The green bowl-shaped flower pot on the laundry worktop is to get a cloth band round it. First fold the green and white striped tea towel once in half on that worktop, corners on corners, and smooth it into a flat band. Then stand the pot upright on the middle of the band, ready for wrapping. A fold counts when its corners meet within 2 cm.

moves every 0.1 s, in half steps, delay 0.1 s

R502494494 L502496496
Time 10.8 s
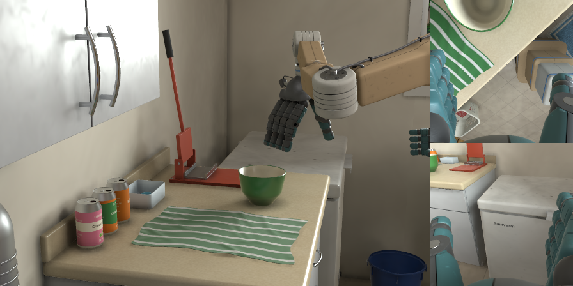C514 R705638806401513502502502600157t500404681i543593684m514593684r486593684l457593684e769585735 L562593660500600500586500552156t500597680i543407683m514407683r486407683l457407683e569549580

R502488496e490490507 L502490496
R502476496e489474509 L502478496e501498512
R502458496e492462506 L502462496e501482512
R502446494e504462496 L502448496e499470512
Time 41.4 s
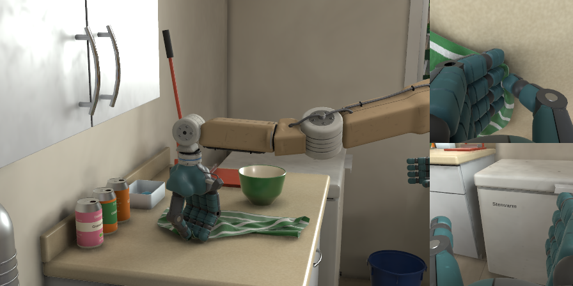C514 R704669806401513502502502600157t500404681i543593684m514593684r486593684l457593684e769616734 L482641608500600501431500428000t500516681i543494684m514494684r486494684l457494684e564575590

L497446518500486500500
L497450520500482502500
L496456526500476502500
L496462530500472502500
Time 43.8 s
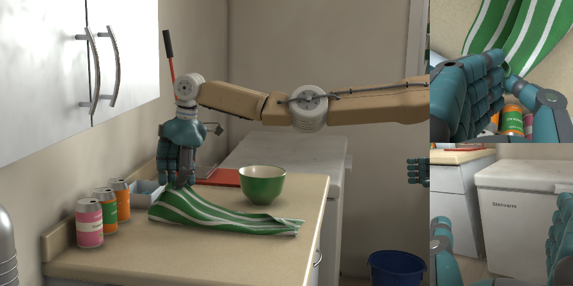C514 R704669806401513502502502600157t500404681i543593684m514593684r486593684l457593684e770616734 L472619645486599503535507407000t500516681i543494684m514494684r486494684l457494684e560565618

hold
hold
hold
hold
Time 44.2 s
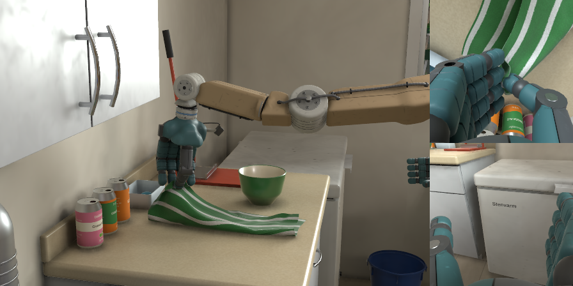C514 R705669806401513502502502600157t500404681i543593684m514593684r486593684l457593684e770616734 L472619645486599503535507406000t500516681i543494684m514494684r486494684l457494684e560565618

hold
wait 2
L515508517502488498500
L520518535504476496500
L523526545504474498500
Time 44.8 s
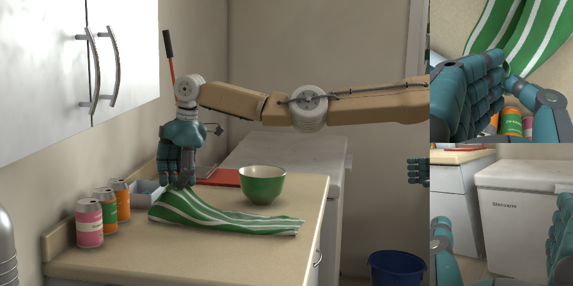C514 R705669806401513502502502600157t500404681i543593684m514593684r486593684l457593684e770616734 L473621647488599503540508409000t500516681i543494684m514494684r486494684l457494684e561565619

L521526541504476500500
L516534531504478500500
L510534525504482502500
L509534521504488504500
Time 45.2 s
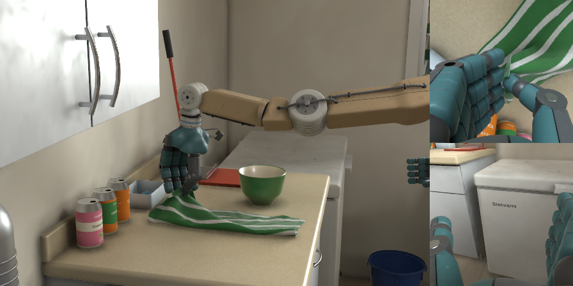C514 R704669806401513502502502600157t500404681i543593684m514593684r486593684l457593684e770616734 L475629656488599503556509418000t500516681i543494684m514494684r486494684l457494684e562569624

L507532514502492504500
L505528510502496504500
R502494496 L502526506502500506500
L502526502
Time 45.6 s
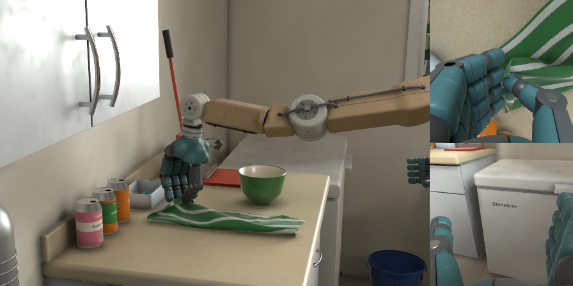C514 R704669806401513502502502600157t500404681i543593684m514593684r486593684l457593684e770616734 L475636660485599504560512421000t500516681i543494684m514494684r486494684l457494684e563573626

L502524502502500504500
L506510504502500504500
L508500499
hold
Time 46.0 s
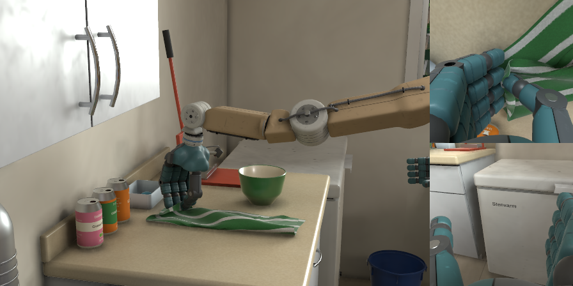C514 R704669806401513502502502600157t500404681i543593684m514593684r486593684l457593684e770616734 L474641661483598505559514421000t500516681i543494684m514494684r486494684l457494684e563576626

hold
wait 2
L508494495
hold
L508494495
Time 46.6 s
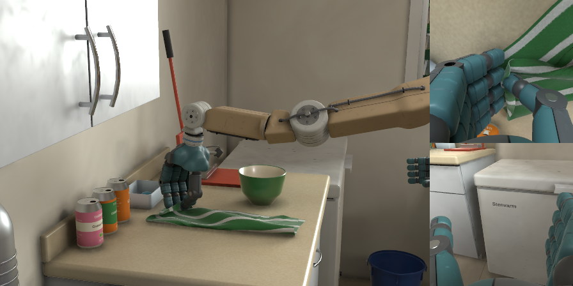C514 R704669806401513502502502600157t500404681i543593684m514593684r486593684l457593684e770616734 L474641660483598505559515421000t500516681i543494684m514494684r486494684l457494684e563576625

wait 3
Lt500498499i500499500m500499500r500499500l500499500
Lt500505499i500490500m500490500r500490500l500490500
Lt500512499i500485499m500485499r500485499l500485499
Lt500513500i500488499m500488499r500488499l500488499
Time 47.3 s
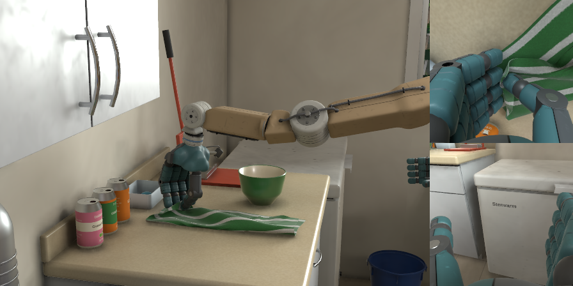C514 R704669806401513502502502600157t500404681i543593684m514593684r486593684l457593684e770616734 L474641660483598505559515421002t500517680i543489684m514489684r486489684l457489684e563576625

Li500488500m500488500r500488500l500488500
Li500492500m500492500r500492500l500492500
hold
hold
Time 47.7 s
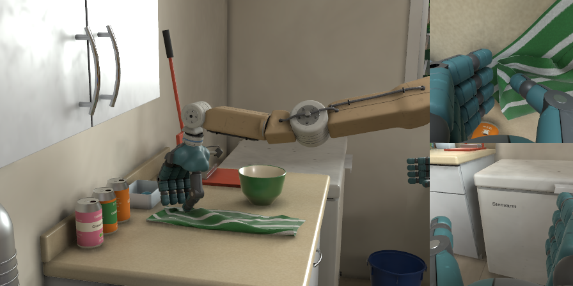C514 R704669806401513502502502600157t500404681i543593684m514593684r486593684l457593684e770616734 L474641660483598505559515421027t500528680i543475683m514475683r486475683l457475683e563576625

hold
hold
L508494495
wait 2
L510496495
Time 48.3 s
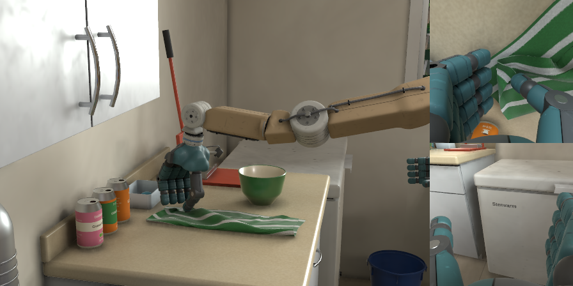C514 R704669806401513502502502600157t500404681i543593684m514593684r486593684l457593684e770616734 L474641660483598505559515421029t500529680i543474683m514474683r486474683l457474683e563576625

L510488495
L510478493
L512468493
L512464493
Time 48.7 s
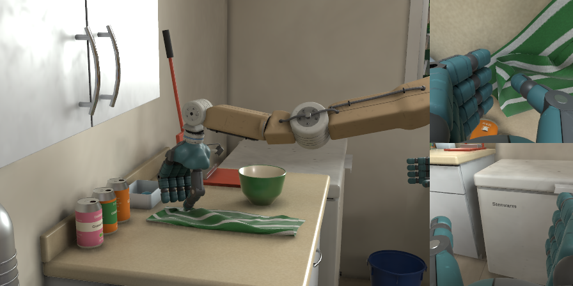C514 R704669806401513502502502600157t500404681i543593684m514593684r486593684l457593684e770616734 L475638659482598505559515421029t500529680i543474683m514474683r486474683l457474683e563577623

L508458494
L508456494
L508466497
hold
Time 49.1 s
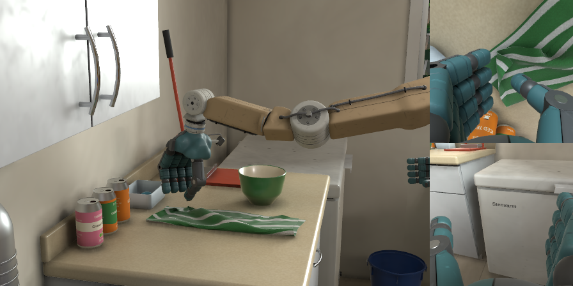C514 R704669806401513502502502600157t500404681i543593684m514593684r486593684l457593684e770616734 L476630659482598505559515421029t500529680i543474683m514474683r486474683l457474683e563576619

hold
hold
hold
L506494498
L502496494
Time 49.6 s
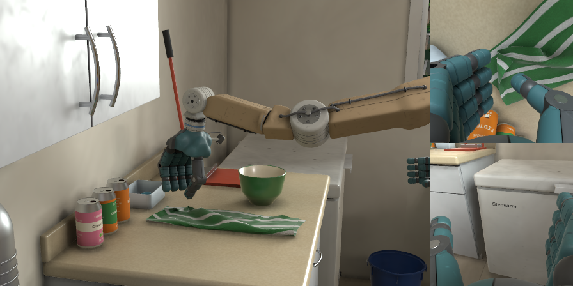C514 R704669806401513502502502600157t500404681i543593684m514593684r486593684l457593684e770616734 L476630659483598505559515421029t500529680i543474683m514474683r486474683l457474683e562575619

L491500483500500502500
L482504473500500504500
L478506467502500506500
L482506471
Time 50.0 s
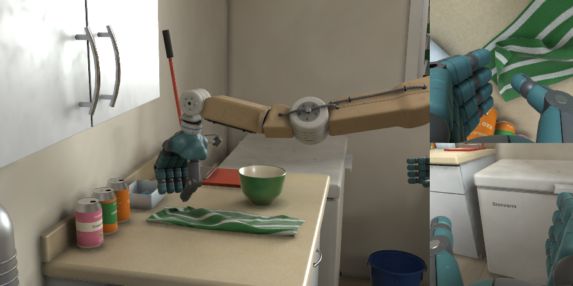C514 R704669806401513502502502600157t500404681i543593684m514593684r486593684l457593684e770616734 L472631655481598505559516421029t500529680i543474683m514474683r486474683l457474683e562573620

L493502482
hold
hold
hold
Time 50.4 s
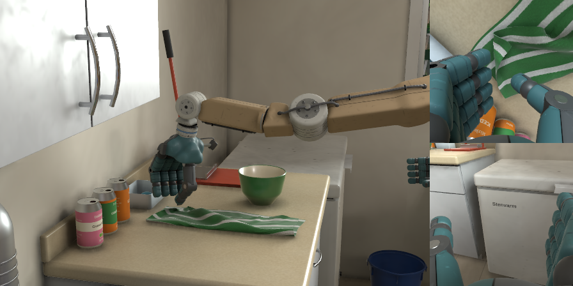C514 R704669806401513502502502600157t500404681i543593684m514593684r486593684l457593684e770616734 L469632652480598506559517421029t500529680i543474683m514474683r486474683l457474683e562571621

L512508505498506502500
L517520515498510504500
L517526517498510504500
L511520509498508502500
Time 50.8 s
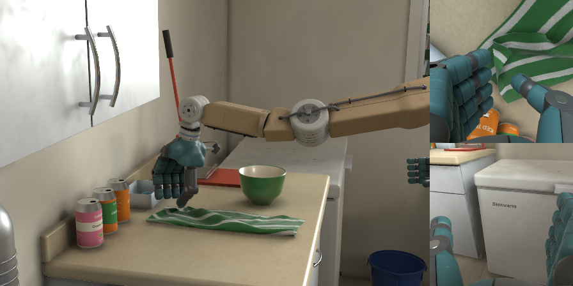C514 R704669806401513502502502600157t500404681i543593684m514593684r486593684l457593684e770616734 L471636655479598506554517418029t500529680i543474683m514474683r486474683l457474683e562575620

L508516503
L508514501
L506514498
L506514498
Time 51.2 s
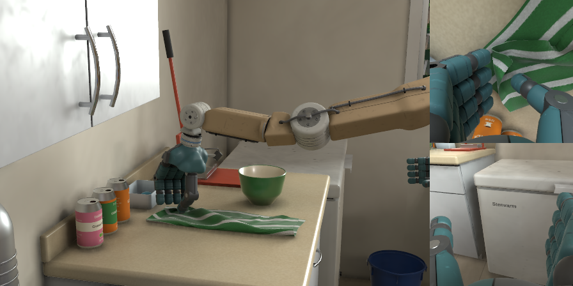C514 R704669806401513502502502600157t500404681i543593684m514593684r486593684l457593684e770616734 L471641656479598506552516416029t500529680i543474683m514474683r486474683l457474683e563577621

hold
L508498497500500502500
hold
hold
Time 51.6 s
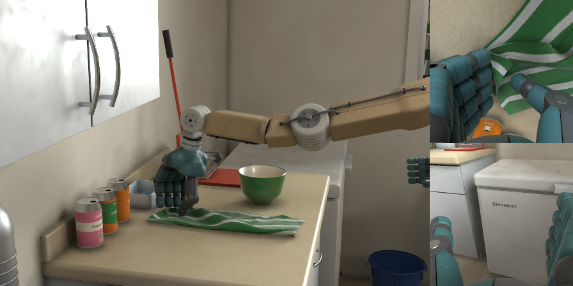C514 R704669806401513502502502600157t500404681i543593684m514593684r486593684l457593684e770616734 L471642656478597506552517416029t500529680i543474683m514474683r486474683l457474683e563578621

L504494506t500501500
L503494514502500502500
L503492518502500504500
L505492514
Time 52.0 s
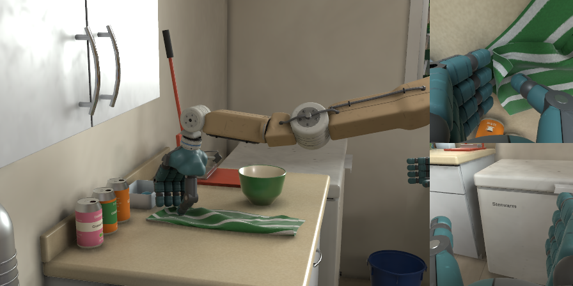C514 R704669806401513502502502600157t500404681i543593684m514593684r486593684l457593684e770616734 L471642658478597506552517416029t500529680i543474683m514474683r486474683l457474683e563577623

L505490510500500504500
L503486508
L502486506
L503484510502500504500
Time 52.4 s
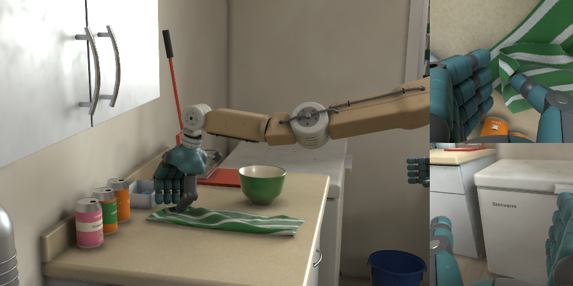C514 R704669806401513502502502600157t500404681i543593684m514593684r486593684l457593684e770616734 L470641661476597506552519416029t500529680i543474683m514474683r486474683l457474683e563577624

L503486510
L501486508502500504500
L501486512502500506500
L503488510
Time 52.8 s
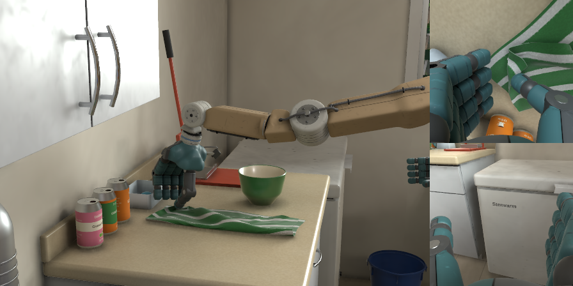C514 R704669806401513502502502600157t500404681i543593684m514593684r486593684l457593684e770616734 L468639663473596508551521417029t500529680i543474683m514474683r486474683l457474683e563576626

L504490504500500504500
hold
hold
L506494498
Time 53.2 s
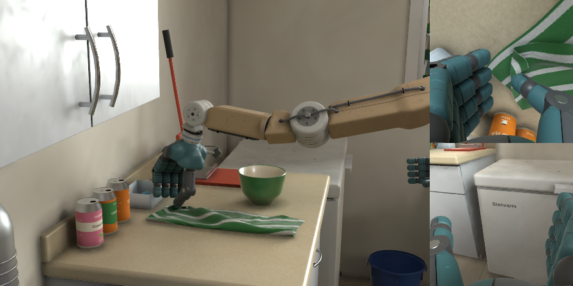C514 R704669806401513502502502600157t500404681i543593684m514593684r486593684l457593684e770616734 L468638665471595508551522417029t500529680i543474683m514474683r486474683l457474683e564577625

hold
hold
L506484500t500503500i500497500m500497500r500497500l500497500
L508472497t500507500i500493500m500493500r500493500l500493500
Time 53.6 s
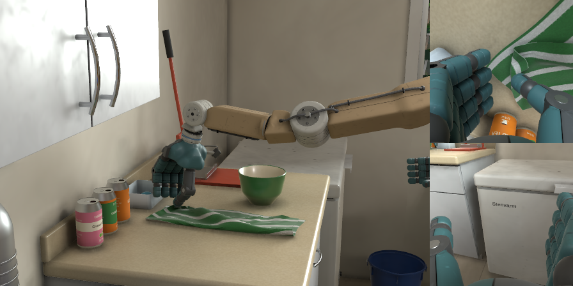C514 R704669806401513502502502600157t500404681i543593684m514593684r486593684l457593684e770616734 L468638665471595508551522417030t500529680i543474683m514474683r486474683l457474683e564577626

L511470483502492498500
L514478469504482494500
L518480461506478494500
L518482463506478494500
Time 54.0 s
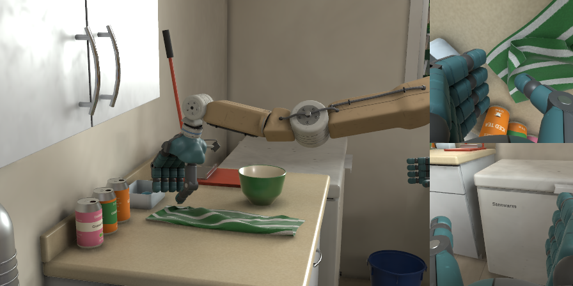C514 R704669806401513502502502600157t500404681i543593684m514593684r486593684l457593684e770616734 L469633661473596507558522422042t500535680i543467683m514467683r486467683l457467683e563576623

L512486473502486496500
hold
L508496499
hold
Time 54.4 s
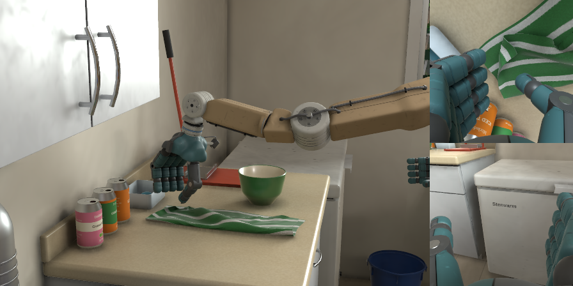C514 R705669806401513502502502600157t500404681i543593684m514593684r486593684l457593684e770616734 L470632657475597506565522427043t500536680i543467683m514467683r486467683l457467683e563576617

hold
hold
hold
L504496498
